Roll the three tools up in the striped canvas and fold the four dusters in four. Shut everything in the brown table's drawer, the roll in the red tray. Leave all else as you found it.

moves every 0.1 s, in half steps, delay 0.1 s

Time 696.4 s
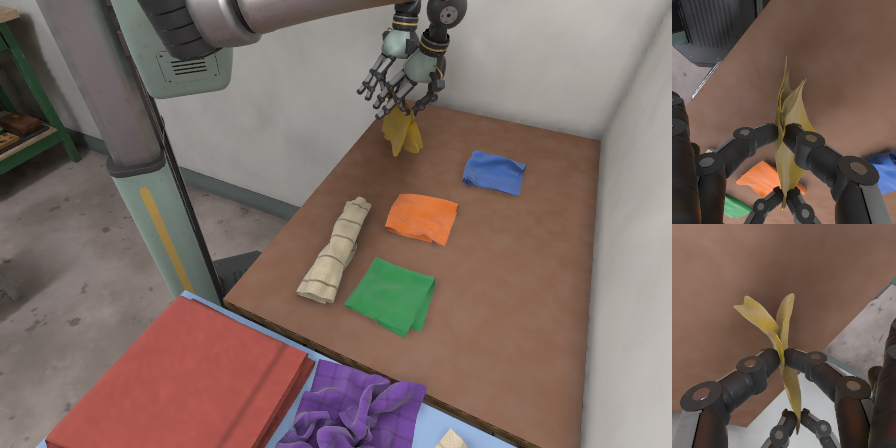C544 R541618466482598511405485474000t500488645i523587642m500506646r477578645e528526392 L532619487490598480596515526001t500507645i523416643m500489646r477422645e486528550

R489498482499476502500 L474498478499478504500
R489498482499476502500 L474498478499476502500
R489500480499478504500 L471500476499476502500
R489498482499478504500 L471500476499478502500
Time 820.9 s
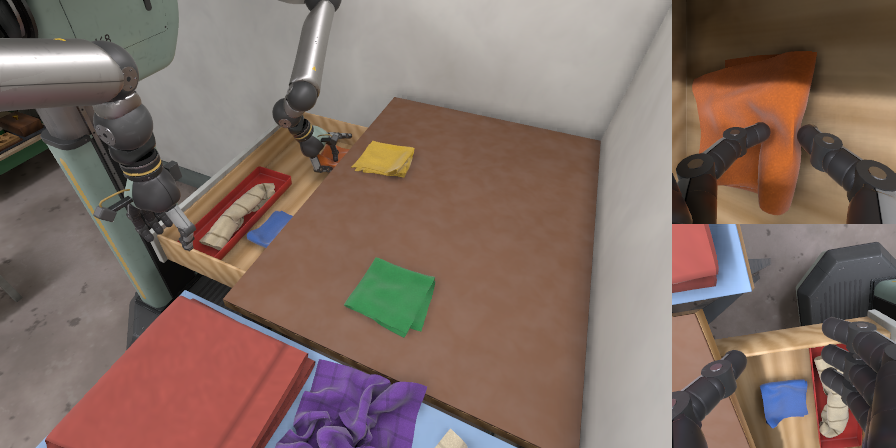C544 R419632378500600500416500554060t500461645i523538647m500538647r477538646e390531319 L491681498548585521458543420023t500521645i523401632m500480646r477400631e488574536

hold
hold
L498498501498500501500r500498498
L495498497496500501500
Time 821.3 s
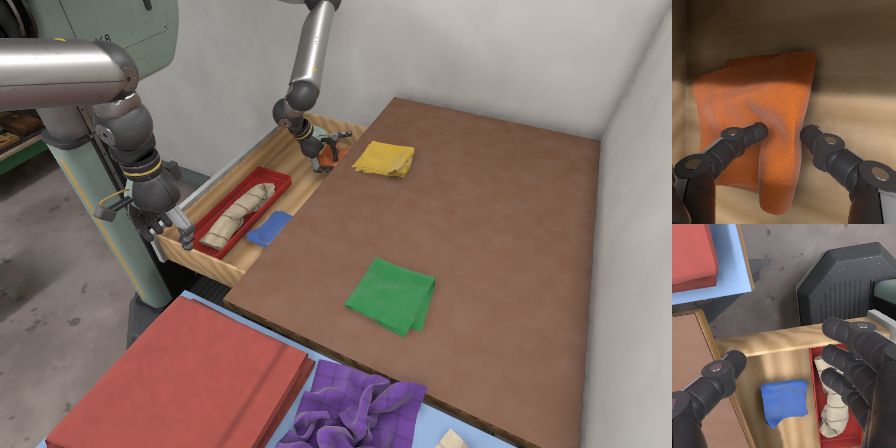C544 R419632378500600500416500554060t500461645i523538647m500538647r477538646e390531319 L491681498548585521458543420025t500522645i523397629m500480646r477402633e488574536

L495498495493500504500r500498498
L494498491489500507500
L491498488487500507500
L490498486485500506500r500497498
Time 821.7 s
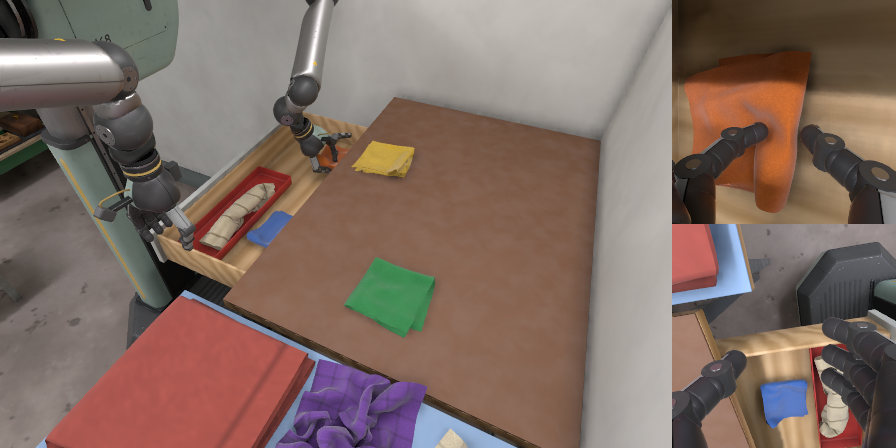C544 R419632378500600500416500554060t500461645i523538647m500538647r477538646e390531319 L491681497545588517457538418025t500522645i523398629m500480646r477403634e487571540

L490498486485500506500
L490498486486500508500r500496497
L490498486486500508500r500495496
L490500486486500508500
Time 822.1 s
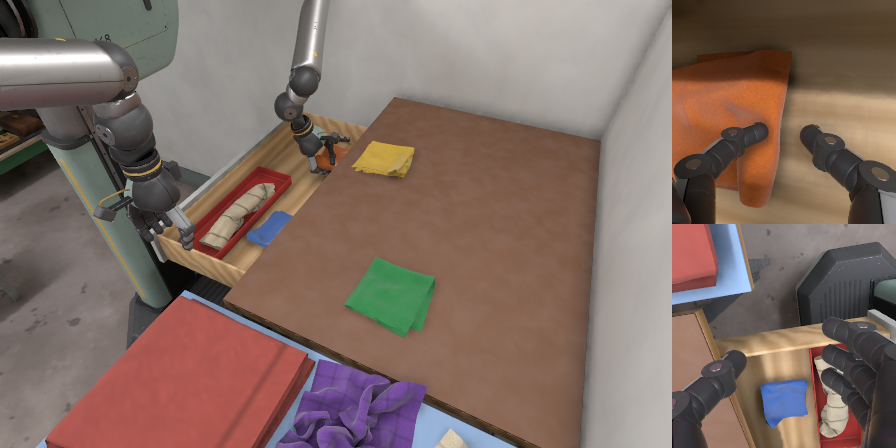C544 R419632378500600500416500554060t500461645i523538647m500538647r477538646e390531319 L489681494541591508455527415025t500522645i523398629m500480646r477401632e485567546

L490498486486500508500
L493496487487500507500
L493486487487502505500
L493472487485502506500
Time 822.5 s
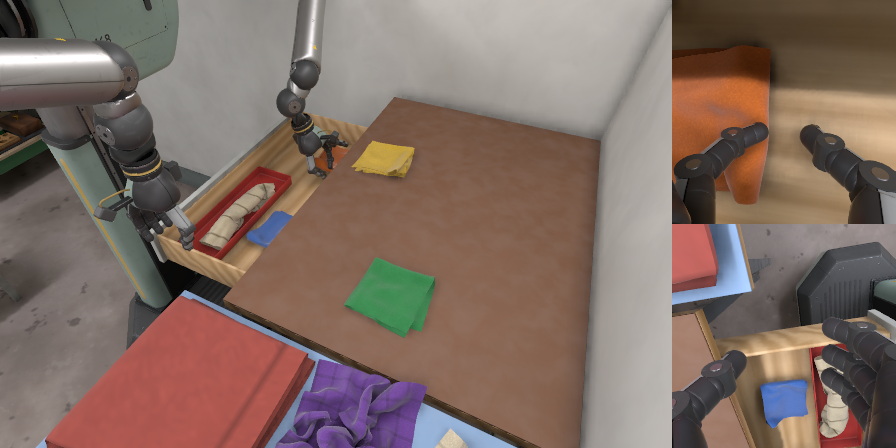C544 R419632378500600500416500554060t500461645i523538647m500538647r477538646e390531319 L487681490535594498454516412025t500522645i523398629m500480646r477398629e483565552

L491462488487500505500
L491458490491500504500
L493456489493500504500
L493456489
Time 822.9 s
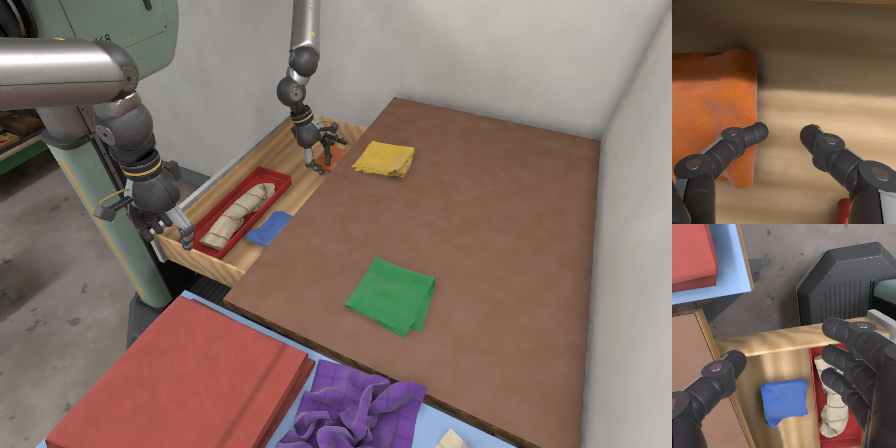C544 R419632378500600500416500554060t500461645i523538647m500538647r477538646e390531319 L486673488532594490453506412025t500522645i523398629m500480646r477397629e479560558

L493458489499500502500
L492458492499500504500
L492456494
L492456494
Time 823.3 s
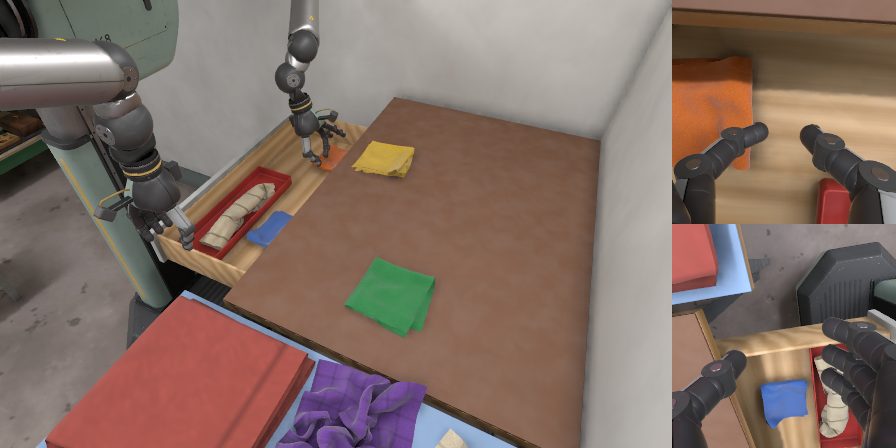C544 R419632378500600500416500554060t500461645i523538647m500538647r477538646e390531319 L484664485529595487453503412025t500522645i523398629m500480646r477397629e477557560

L494460493498500501500
L495470495e505484497
L496482499501500502500e507488494
hold
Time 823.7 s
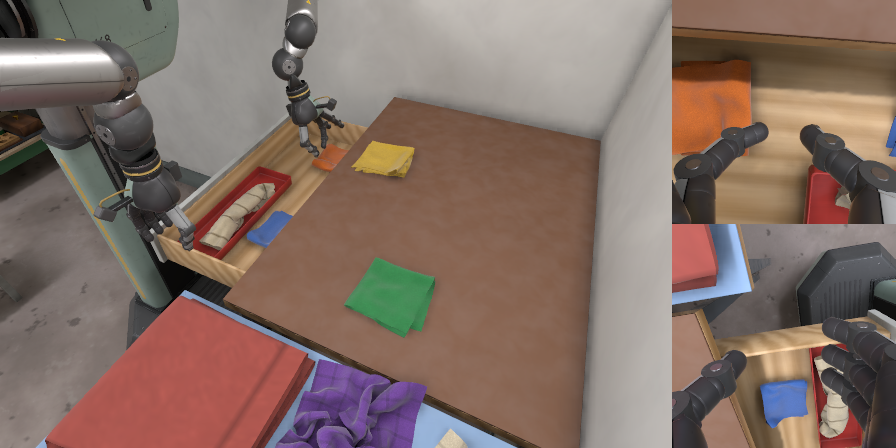C544 R419632378500600500416500554060t500461645i523538647m500538647r477538646e390531319 L483656484529595486453501412025t500522645i523398629m500480646r477397629e478553561

L498498501
hold
hold
L496484486t500504500m500496500
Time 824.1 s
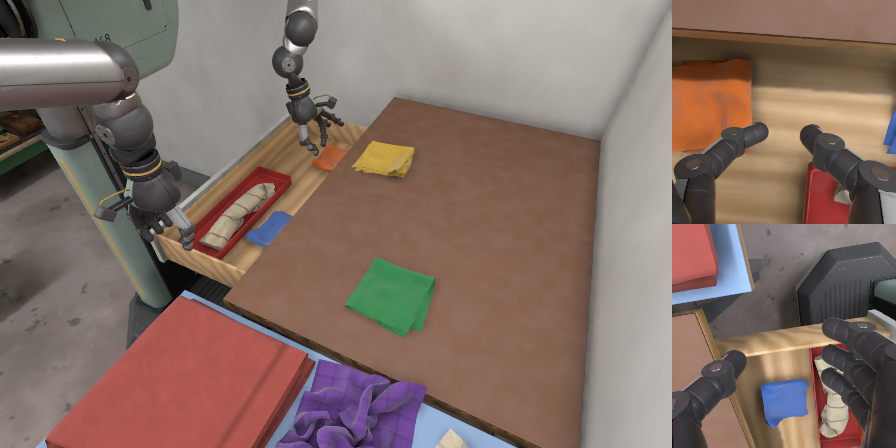C544 R419632378500600500416500554060t500461645i523538647m500538647r477538646e390531319 L483655484528595487453501412025t500522645i523398629m500480646r477397629e478553561

L494468470501500502500t500507500m500493500
L494452454t500507500m500493500
L497442441501498504500
L500444430499498504500
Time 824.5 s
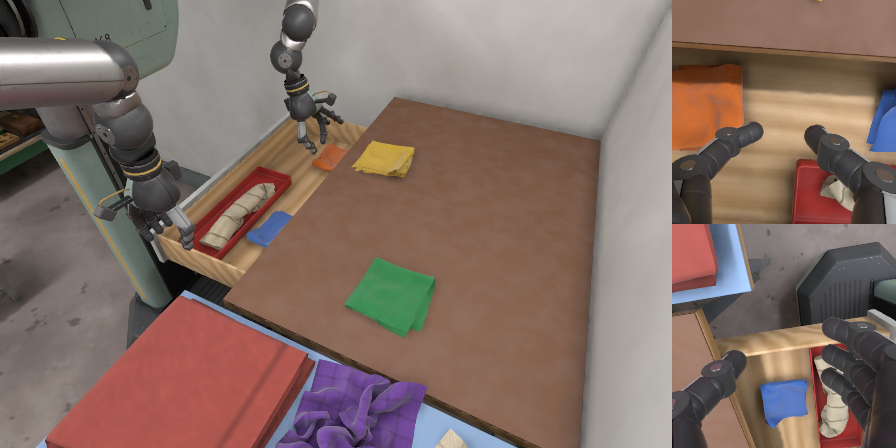C544 R419632378500600500416500554060t500461645i523538647m500538647r477538646e390531319 L482649478527595486453501412035t500527645i523398629m500475646r477397629e484551554

L505454422501500504500
L512466418m500499500
L520474416500500500500e537454397
L526482419e526454409
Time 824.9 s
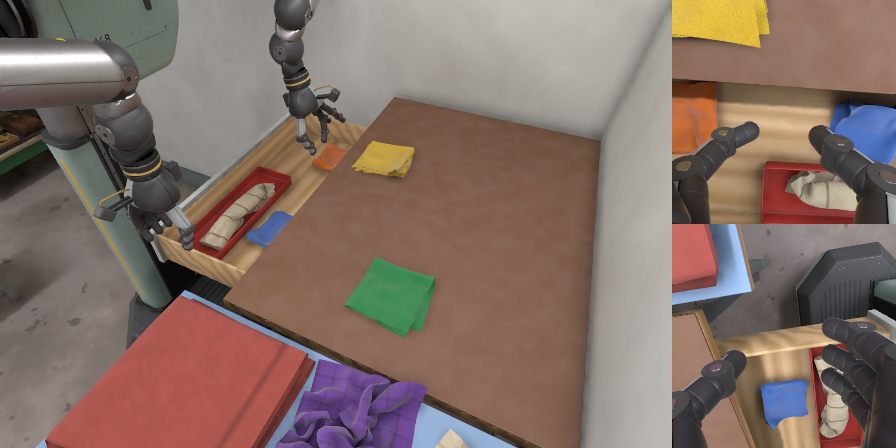C544 R419632378500600500416500554060t500461645i523538647m500538647r477538646e390531319 L484639462524596487453500412039t500529645i523398629m500472646r477397629e495546534

L533482419
L533484419
L537486420
L538490422
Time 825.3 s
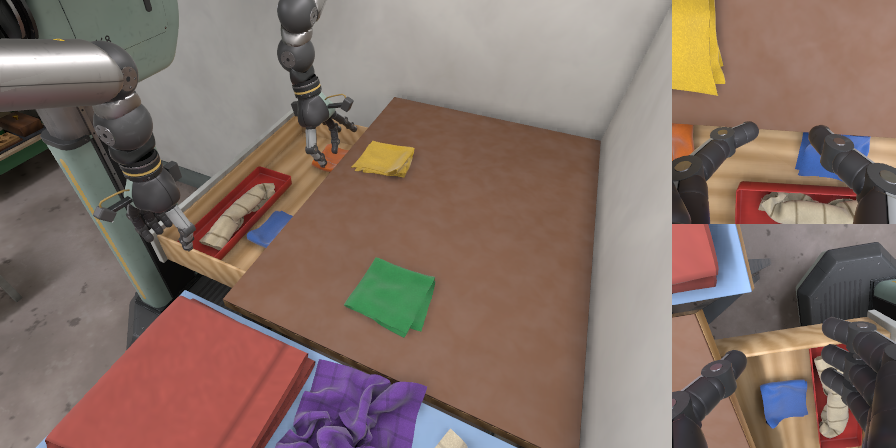C544 R419632378500600500416500554060t500461645i523538647m500538647r477538646e390531319 L491636443524596487454500411040t500529645i523398629m500472646r477397629e499539516

L540490422
L538494422
L537496420
L537498420e494498429
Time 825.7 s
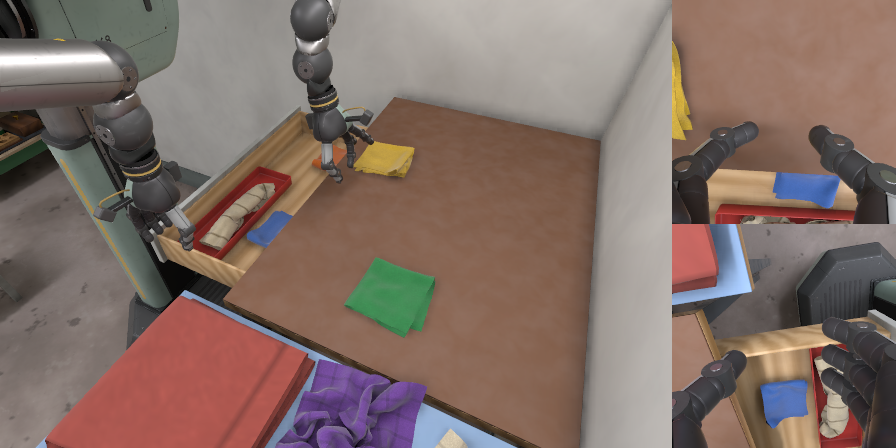C544 R419632378500600500416500554060t500461645i523538647m500538647r477538646e390531319 L500634426524596487453500412040t500529645i523398629m500472646r477397629e500539501

L536500423
L536502423499500496500
L535506421
L538510422
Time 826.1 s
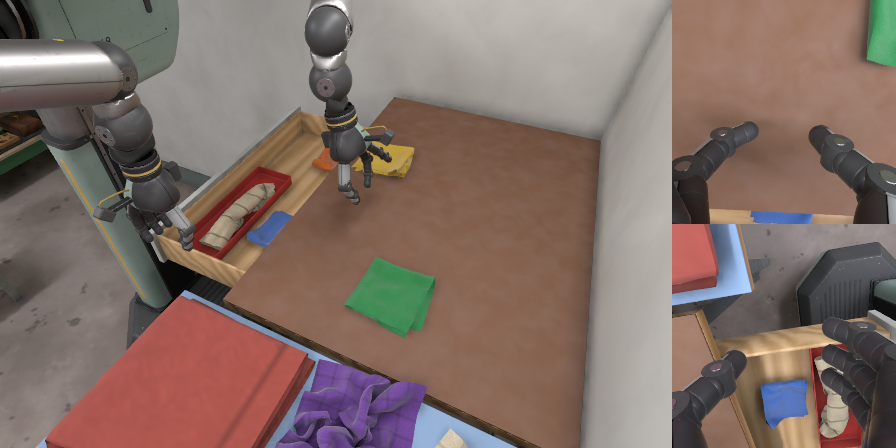C544 R419632378500600500416500554060t500461645i523538647m500538647r477538646e390531319 L509635408525596487453500412040t500529645i523398629m500472646r477397629e499539486

L538512424497500497500
L538516424
L537518426
L537520426
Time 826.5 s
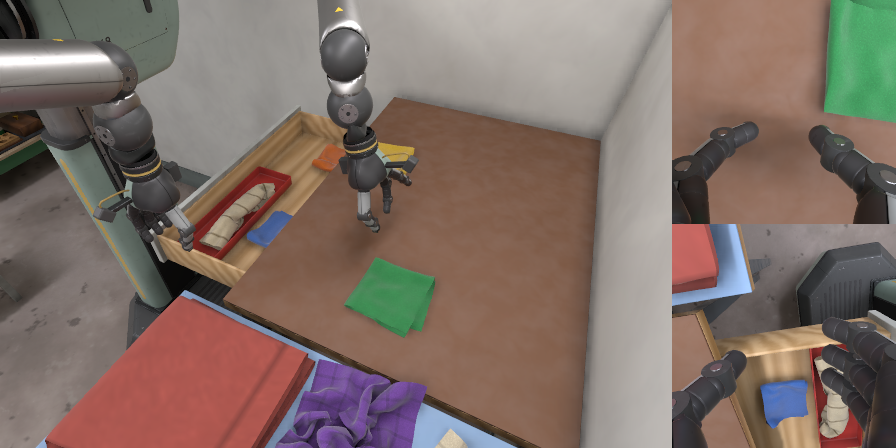C544 R419632378500600500416500554060t500461645i523538647m500538647r477538646e390531319 L518638391526596486453500412040t500529645i523398629m500472646r477397629e494543469

L535520429497500497500
L530518441
L521512460
L510506483
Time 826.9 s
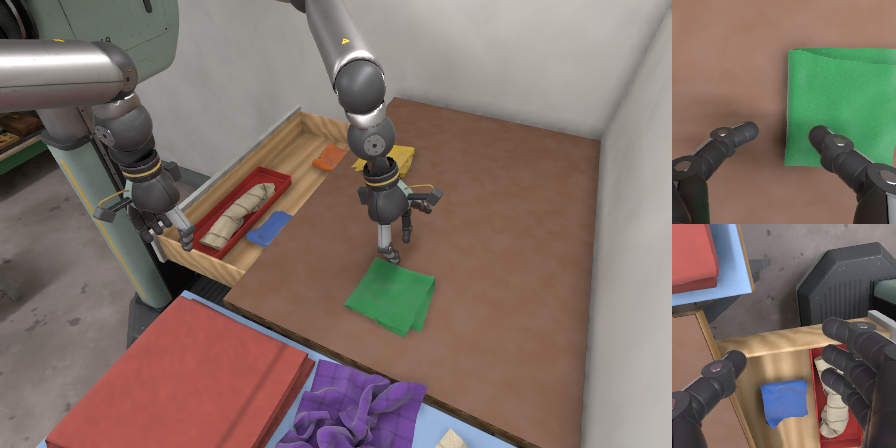C544 R419632378500600500416500554060t500461645i523538647m500538647r477538646e390531319 L526643375526595486453500412040t500529645i523398629m500472646r477397629e484549452

hold
hold
hold
hold
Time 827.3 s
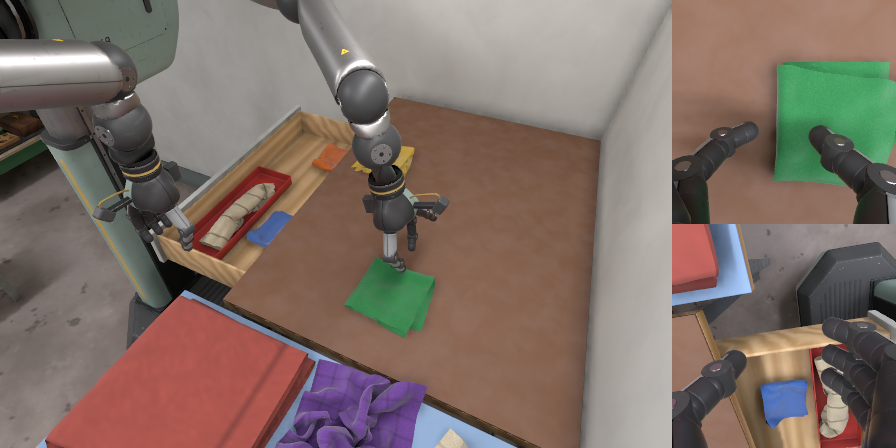C544 R419632378500600500416500554060t500461645i523538647m500538647r477538646e390531319 L527644372527595485453500412040t500529645i523398629m500472646r477397629e481551448

hold
hold
L498496507
hold
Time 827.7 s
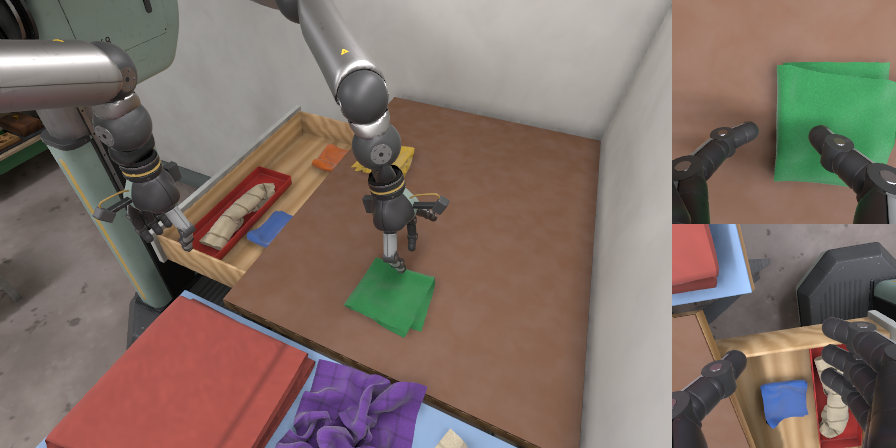C544 R419632378500600500416500554060t500461645i523538647m500538647r477538646e390531319 L527644372527595485453500412040t500529645i523398629m500472646r477397629e481551448

L499498504
hold
hold
L498504507
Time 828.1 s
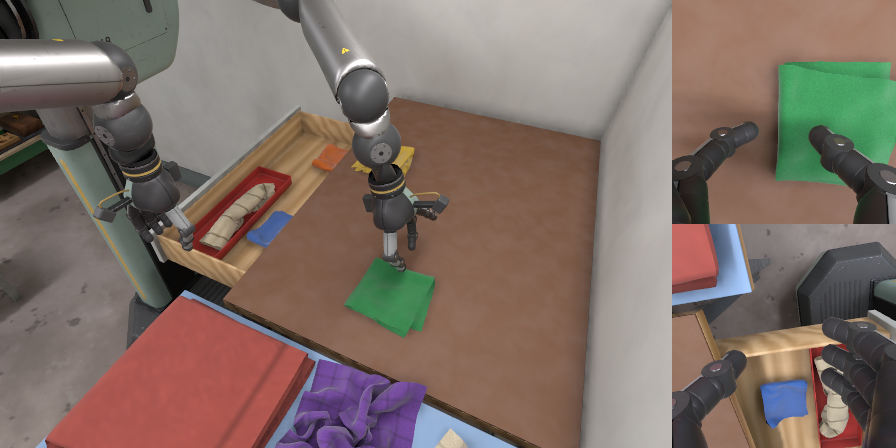C544 R419632378500600500416500554060t500461645i523538647m500538647r477538646e390531319 L527644373527595485453500412040t500529645i523398629m500472646r477397629e481550449

L498510509
L501516510498498501500
L501522510
L501526510500498500500
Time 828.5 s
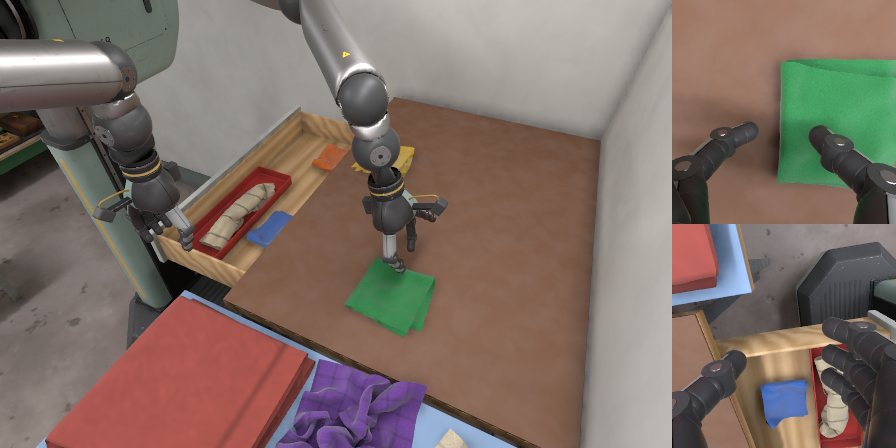C544 R419632378500600500416500554060t500461645i523538647m500538647r477538646e390531319 L527646373527595485454499411040t500529645i523398629m500472646r477397629e482552449

L500524508500498500500
L499518504
L499514502
hold
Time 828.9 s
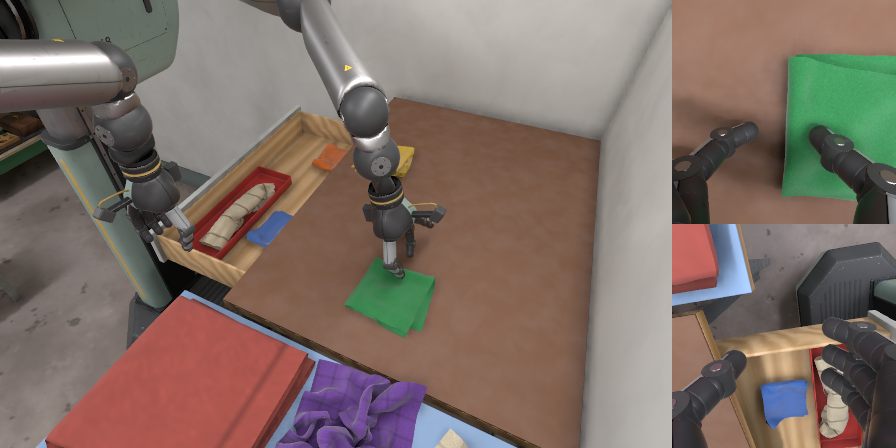C544 R419632378500600500416500554060t500461645i523538647m500538647r477538646e390531319 L528652374527595485455499411040t500529645i523398629m500472646r477397629e481555449

hold
hold
hold
L499500504
L499502504
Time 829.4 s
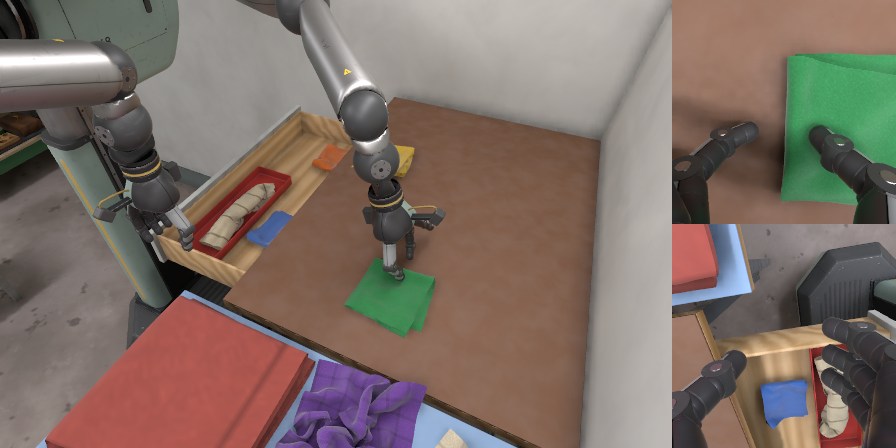C544 R419632378500600500416500554060t500461645i523538647m500538647r477538646e390531319 L528653374527595485455499411040t500529645i523398629m500472646r477397629e481556449

L499502502
L499502502
L499502502
L499502504
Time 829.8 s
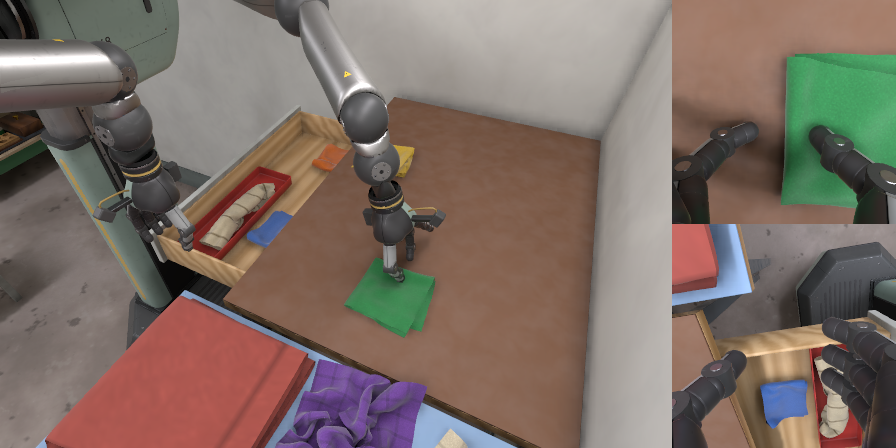C544 R419632378500600500416500554060t500461645i523538647m500538647r477538646e390531319 L528654374527595485455499411040t500529645i523398629m500472646r477397629e481556448

L501502504
Lt500501500
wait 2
Lt500499500m500501500
L496500501t500496500m500505500
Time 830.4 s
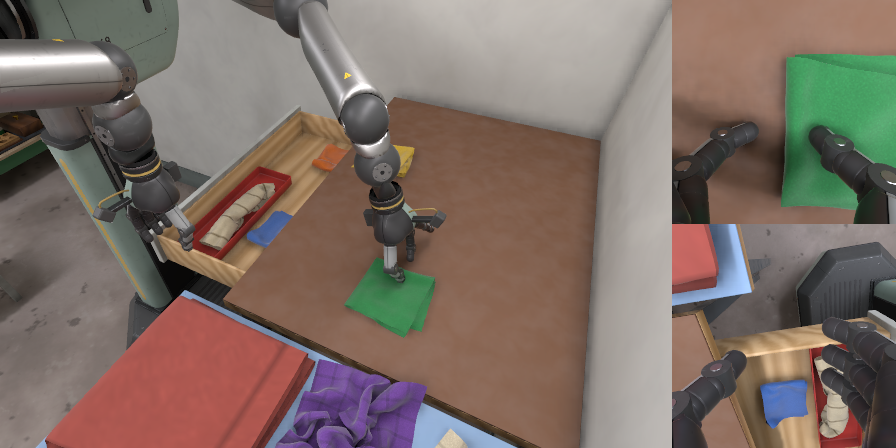C544 R419632378500600500416500554060t500461645i523538647m500538647r477538646e390531319 L528654374527595485455499411040t500529645i523398629m500472646r477397629e480557448

L495500495
L494500493t500496500
L492500494t500496500m500505500
L492500494t500496500
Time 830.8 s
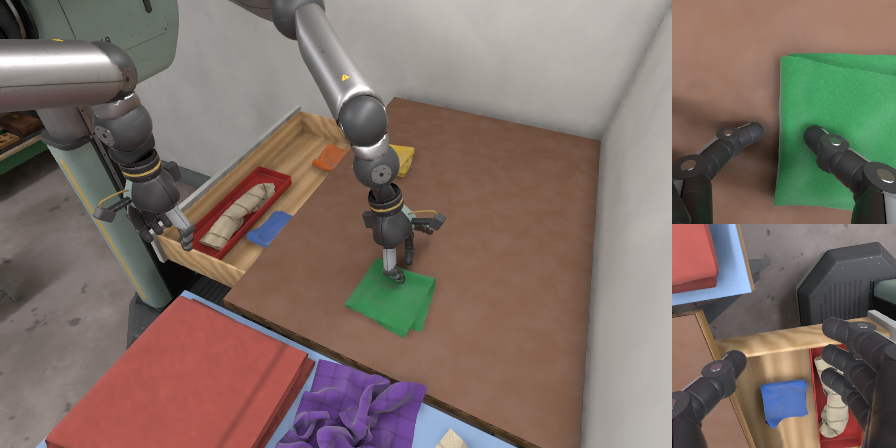C544 R419632378500600500416500554060t500461645i523538647m500538647r477538646e390531319 L527654372527595485455499411030t500524644i523398629m500477646r477397629e479557447

L492500494t500497501m500504500
L492500492t500497501m500505500
L492500492t500497501
L493500498t500497501m500504500
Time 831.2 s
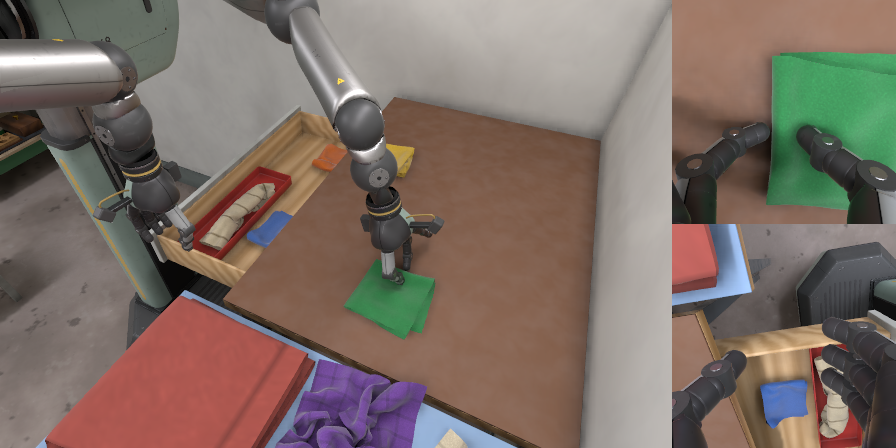C544 R419632378500600500416500554060t500461645i523538647m500538647r477538646e390531319 L526654370527595485455499411019t500519644i523398629m500482646r477397629e477558444

Lt500497501m500505500
Lt500497501
Lt500496500m500505500
L497502505t500496500m500505500
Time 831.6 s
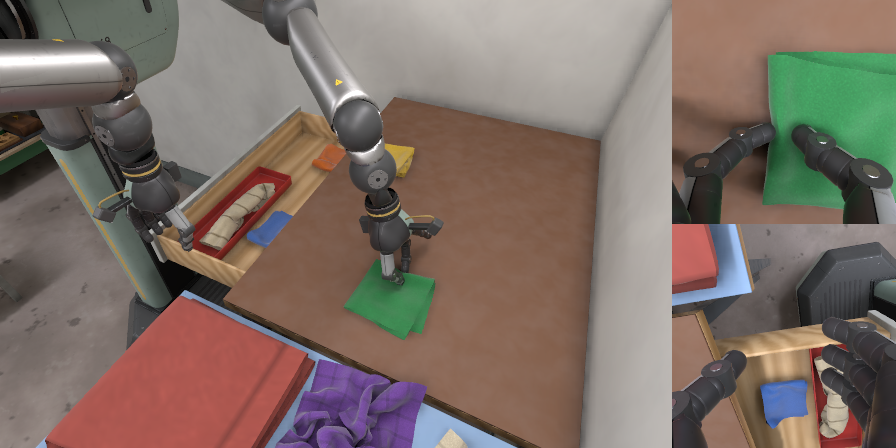C544 R419632378500600500416500554060t500461645i523538647m500538647r477538646e390531319 L526654369527595485455499411011t500515645i523398629m500486647r477397629e476558443

Lt500495500m500505500
Lt500495500m500506500
Lt500495500m500506499
Lt500499500m500507499
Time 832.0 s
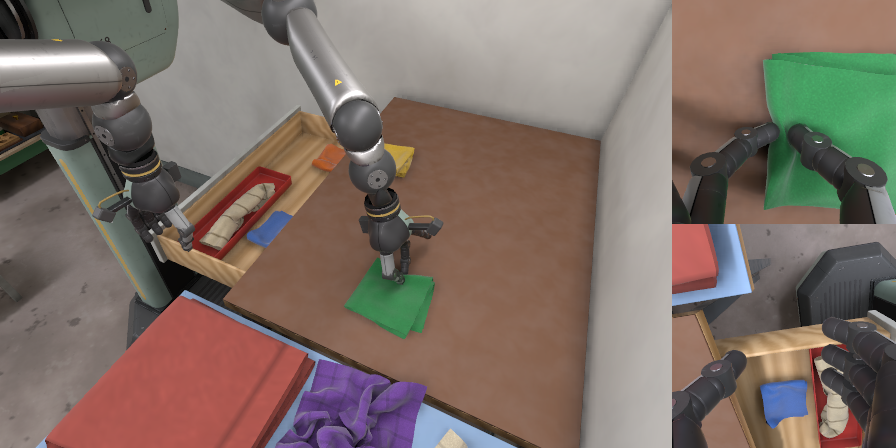C544 R419632378500600500416500554060t500461645i523538647m500538647r477538646e390531319 L526654369527595485455498411005t500512645i523398629m500489648r477397629e476558443

Lm500508499
hold
Lt500500499m500508498
Lt500496498m500508496
Lt500490496i500504503m500516492r500503503
L497498503t500484493i500506505m500523487r500506505
L497494503t500483493i500506505m500525486r500506505
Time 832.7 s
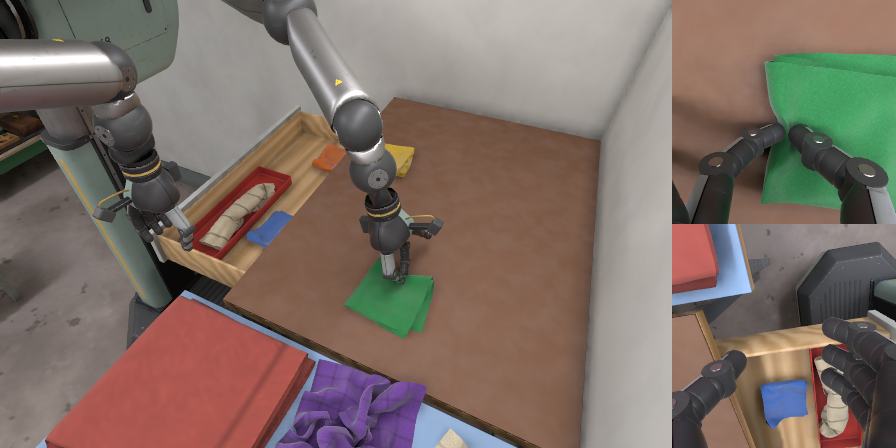C544 R419632378500600500416500554060t500461645i523538647m500538647r477538646e390531319 L526654370527595485455499411001t500512645i523400631m500493647r477398630e476558443

L497486503i500506505r500506505
L495478503i500506505r500506505
L496472501i500507505r500506505
L496474501499498498500i500507504r500507505
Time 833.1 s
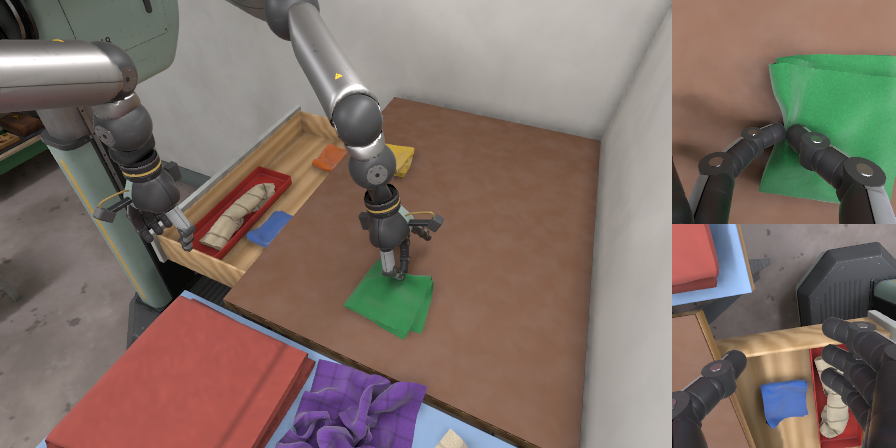C544 R419632378500600500416500554060t500461645i523538647m500538647r477538646e390531319 L526651369527595485455499411000t500511645i523406636m500493647r477405636e476556444

L496480501i500506504
L497486503i500506504
L497490505i500507504r500502501
Li500504502r500502501
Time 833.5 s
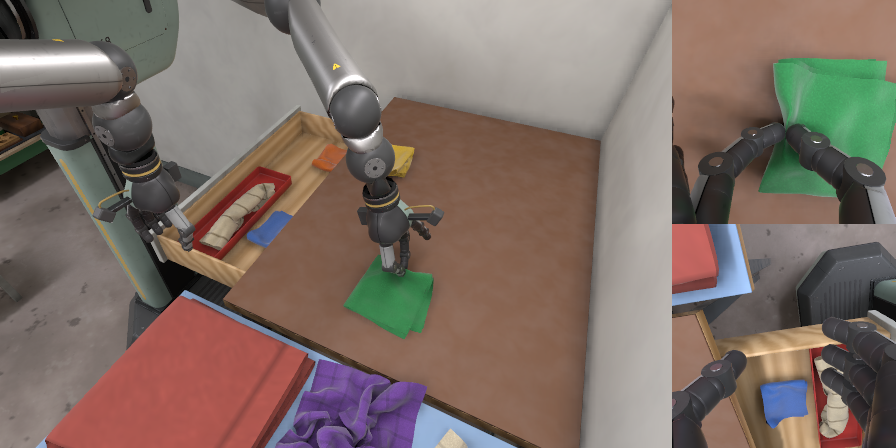C544 R419632378500600500416500554060t500461645i523538647m500538647r477538646e390531319 L525647369528595485456499410000t500511645i523414641m500493647r477411640e477554444

L499498504r500502501
Li500502501r500503502
Li500503501r500504502
hold
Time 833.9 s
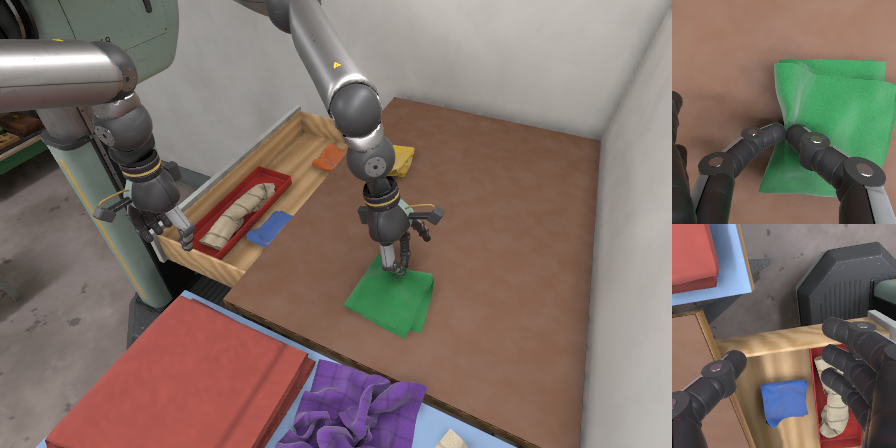C544 R419632378500600500416500554060t500461645i523538647m500538647r477538646e390531319 L525647369528595485456499410000t500511645i523418643m500493647r477414642e477553444

L497494503r500502501
L496486501502500499500i500503501r500502501
L495478497i500502501r500503501
L490468494502502499500r500502501
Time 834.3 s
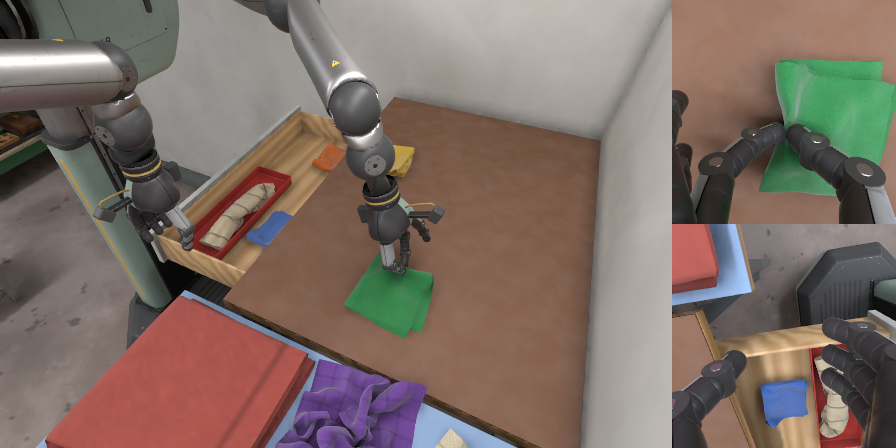C544 R419632378500600500416500554060t500461645i523538647m500538647r477538646e390531319 L525645368528595486456500410000t500511645i523421645m500493647r477417643e477553443

L490460492r500502501
L490458494502502499500r500503501
L491458498r500502501
L493456498502502501500
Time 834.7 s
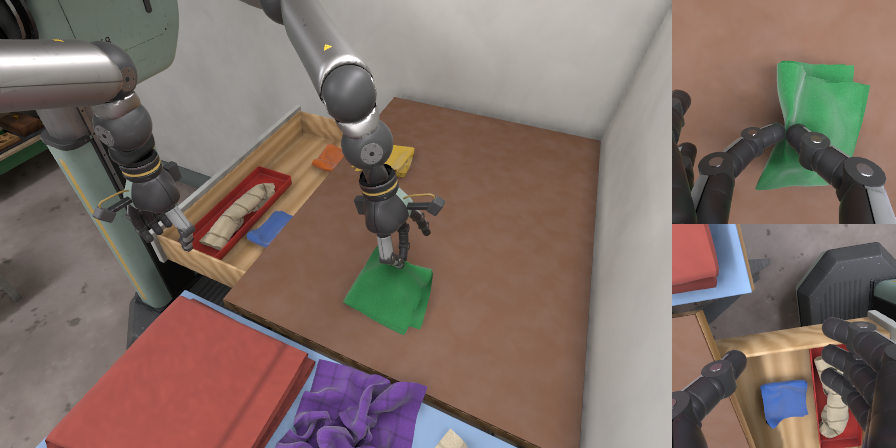C544 R419632378500600500416500554060t500461645i523538647m500538647r477538646e390531319 L523637366528595487454501411000t500511645i523422645m500493647r477421645e475549441

L494458500r500501500
L492458500
L493458504
L493458506
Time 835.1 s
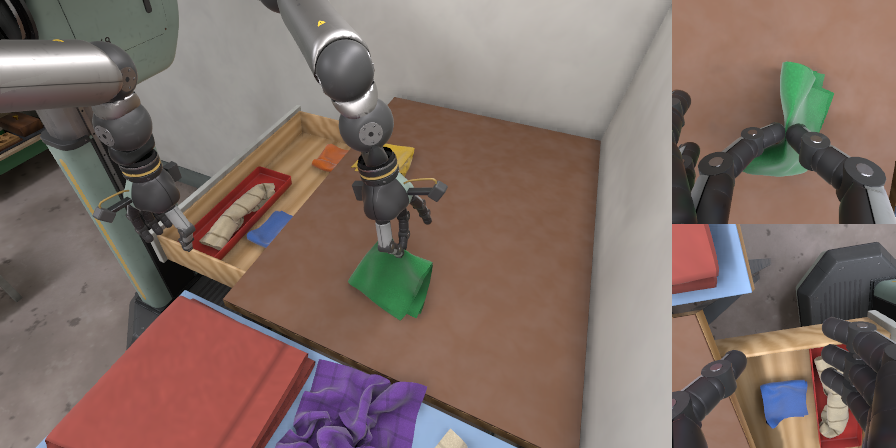C544 R419632378500600500416500554060t500461645i523538647m500538647r477538646e390531319 L522628365527595488454502411000t500511645i523422645m500493647r477422645e474544440

L490460509
L488462516
L486466524
L485470531
